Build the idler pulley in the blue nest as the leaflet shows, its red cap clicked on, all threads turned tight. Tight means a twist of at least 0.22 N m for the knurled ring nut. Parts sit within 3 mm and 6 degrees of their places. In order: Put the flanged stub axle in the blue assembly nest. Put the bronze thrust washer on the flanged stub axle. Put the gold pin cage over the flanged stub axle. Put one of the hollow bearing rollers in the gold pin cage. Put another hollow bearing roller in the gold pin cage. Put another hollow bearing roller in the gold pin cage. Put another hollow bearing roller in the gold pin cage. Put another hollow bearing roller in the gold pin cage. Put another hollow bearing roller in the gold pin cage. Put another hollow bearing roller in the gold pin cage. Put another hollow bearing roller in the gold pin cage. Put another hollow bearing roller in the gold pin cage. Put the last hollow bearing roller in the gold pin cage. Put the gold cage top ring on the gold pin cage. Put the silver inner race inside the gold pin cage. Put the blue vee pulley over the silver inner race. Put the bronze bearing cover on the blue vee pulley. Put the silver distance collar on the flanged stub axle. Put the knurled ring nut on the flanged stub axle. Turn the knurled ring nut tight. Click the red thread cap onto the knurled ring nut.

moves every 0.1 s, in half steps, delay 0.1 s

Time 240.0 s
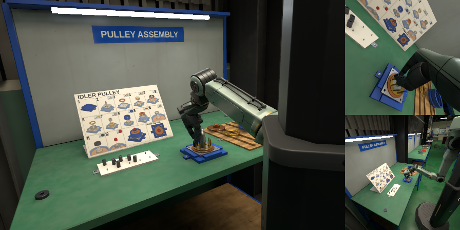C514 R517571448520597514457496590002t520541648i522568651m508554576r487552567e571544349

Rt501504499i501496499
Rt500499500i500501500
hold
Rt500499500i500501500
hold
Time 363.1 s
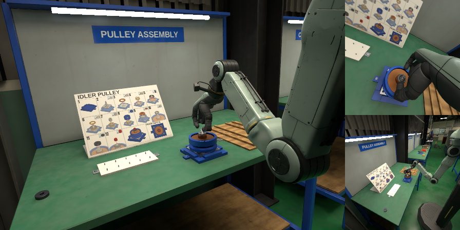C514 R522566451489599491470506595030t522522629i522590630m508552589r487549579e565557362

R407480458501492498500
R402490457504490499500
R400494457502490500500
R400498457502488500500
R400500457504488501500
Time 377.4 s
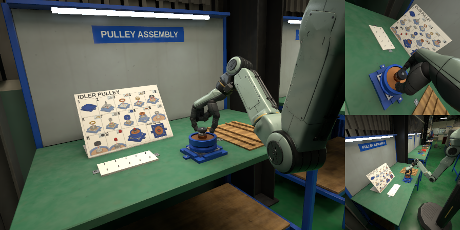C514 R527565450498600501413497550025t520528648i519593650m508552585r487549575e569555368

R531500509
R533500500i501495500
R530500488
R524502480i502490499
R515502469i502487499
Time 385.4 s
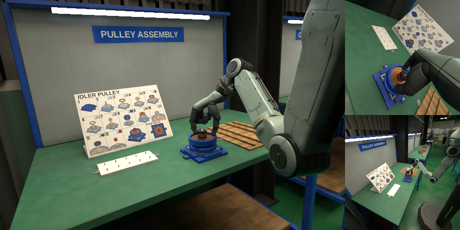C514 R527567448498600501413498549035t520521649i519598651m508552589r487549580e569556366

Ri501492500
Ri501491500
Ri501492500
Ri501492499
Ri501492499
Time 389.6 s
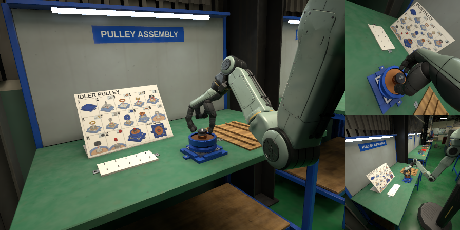C514 R525565452500600500413500550049t520522649i531590650m508590650r487549579e567555371

R500506498i500501500m500500501r500500501
R500506500
Ri500501500m500501500
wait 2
Rt500504500i500497500m500495500
Rt500505500i500495500
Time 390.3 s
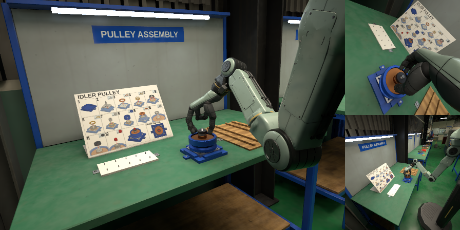C514 R525567452500600500413500550049t520522649i531591650m508590650r487549580e567555370

Rt500505500i500495500m500494500
Rt500505500i500495500m500494500
Rt500504500i500495500m500494500
Rt500499500i500495500m500494500
Ri500495500m500494500
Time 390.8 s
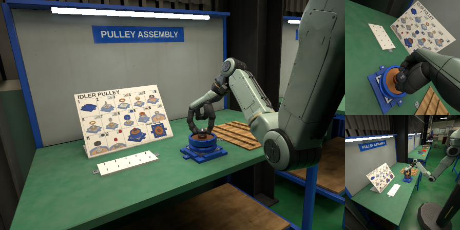C514 R525567452500600500413500550035t520528649i531583650m508581650r487549580e567555370

Ri500495500m500499499
Ri500495500
Rt500503500i500499500m500497499
Rt500513497i499496498m500492498r500500498
Rt501522495i499491497m499488497r500500496
Rt502526493i498487496m499486495
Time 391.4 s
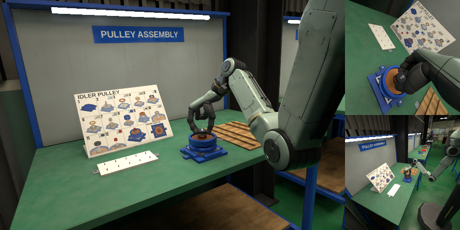C514 R524566452500600500413500550032t520528649i531578650m508579650r487549579e567555370

Rr500500496
Rt502527492i498487496m500485494r500500497
Rr500500497
R500500500500516500500r500501497
R500500500500542500500t502528492r500501497
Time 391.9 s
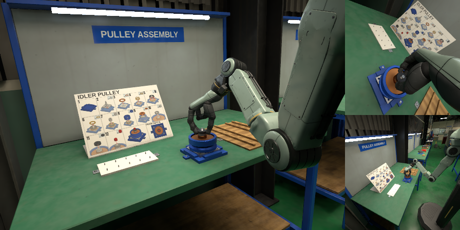C514 R524567452500600500413500550029t520529649i531577650m508578650r487549573e567555370

R500500500500558500500r500501497
R500500500500564500500m499484494r500501497
R500500498500566500500r500501497
R500500498502566500500
R500500500501566498500
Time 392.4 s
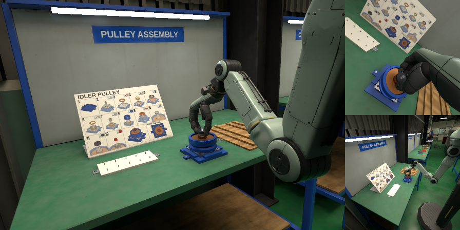C514 R524567452499600500450500587029t518529649i531577649m509578650r487551569e566557361

R500500498500564498500
R500500498500564500500
R500500498500566500500
R500500498498566500500t506528492m498483493r500501500
R500500498498564500500
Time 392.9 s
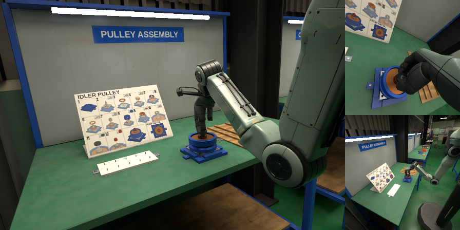C514 R524567452500600501511499599029t517530648i531577649m509579651r487551568e562557359

R500500498500550498500
R500498498500524498500t509527492m500482492
hold
R501498498498502500500t511527492
hold
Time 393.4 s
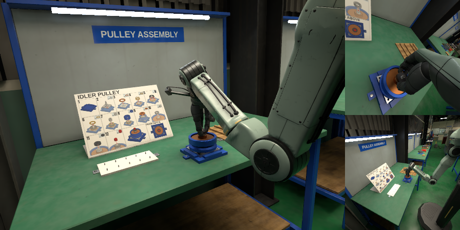C514 R524567452500600501544499590028t515530648i531576649m508579651r487552568e557556363

hold
R500500498500522500500t512527492
R500500498500540500500
R500498498498528499500
R501498496498510499500m498480491
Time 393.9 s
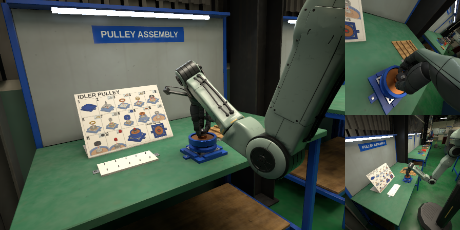C514 R524567452500600501557499582028t520530648i532576649m509580651r487552568e554555365

Rt501525493
R504498493498502500500t497522493m499479491
Rt496522493i498491497
Rt496517496i498493498m500484494
Rt499506499i499498499m500494498
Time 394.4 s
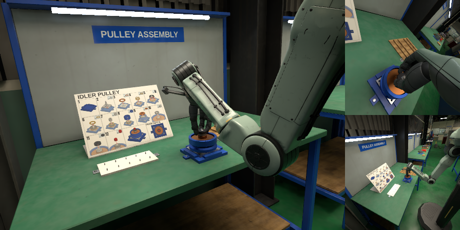C514 R524567453500600501561500579024t528534648i531574649m508579651r487552568e553554366

Rt501500500i500501500m499500500
Rm499500500
R503500495t500500499m499500500
Rt499499500i500499500m500500499
Rt499497499i500501499m500503499
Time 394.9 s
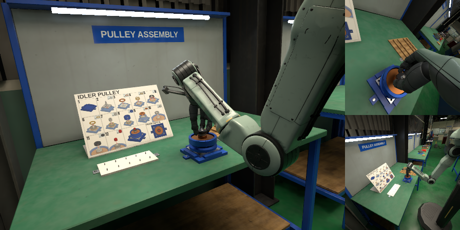C514 R524566452500600500561500579029t529532648i531578649m507582651r487552568e553554366

Rt496493500i500508500m501507499r500499503
Rt493489500i500513500m501510499r500499506
Rt493493501i499512501m501506500r500499506
Rt495497501i499505500r500499507
Rr500499505
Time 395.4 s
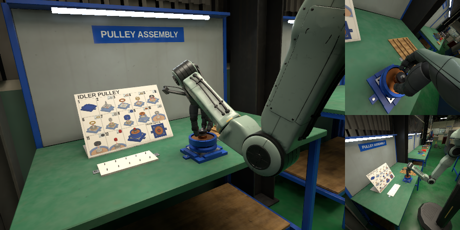C514 R525566452500600500561500579051t522521648i531591650m508591650r487550574e553554366

Ri500499500r500498505
hold
Rt499500500
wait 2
R500494500500484500500t500504500i500497500m500496500
R500486500500468500500t500505500i500495500m500494500
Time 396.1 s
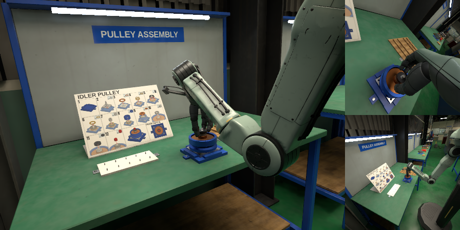C514 R525567452500600500561500579050t520522649i531590650m508591650r487548580e553554366

R500480500500464500500t500505500m500494500
R500478500500464500500t500505500i500495500m500495500
R500476500500464500500t500503499i500499500m500498499
R504474499500466500500t500511498i500495499m500494498r500501497
R516468504500480502500t499500500i500501500m500499500r500501500
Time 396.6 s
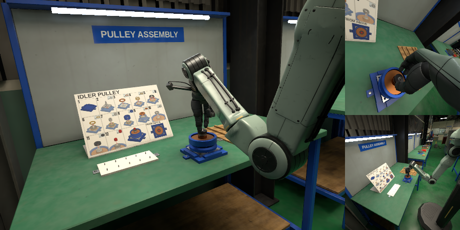C514 R524561452501600500532500595036t520529649i531584650m508583650r487548580e557555364

R535464510500494502500t500504500i500497500m500497500r500500499
R561468520500498500500t500496501i500500501m500503501r500499502
R584476528500496500500
R597486531500496500500i500501500r500500501
R601492532502496500500
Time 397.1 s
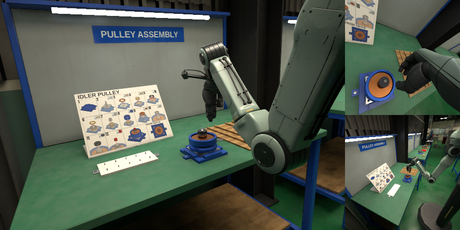C514 R537553456500600500521500598032t520531649i531582650m508582650r487548580e561555368

R601498530502496500500
R601502530501496498500
R599504533501494498500
R599504533502494500500
R599508531502494500500
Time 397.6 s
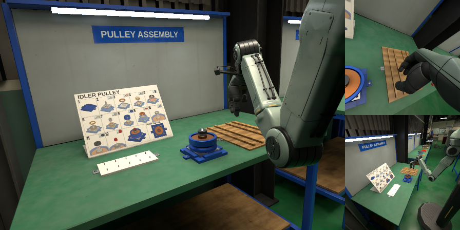C514 R565552465500600501516499599034t520530649i531583650m508583650r487548580e570554372

R601508532502494500500
R601510532502494500500
R599512531501494498500
R599514531501494498500
R599514531502494500500
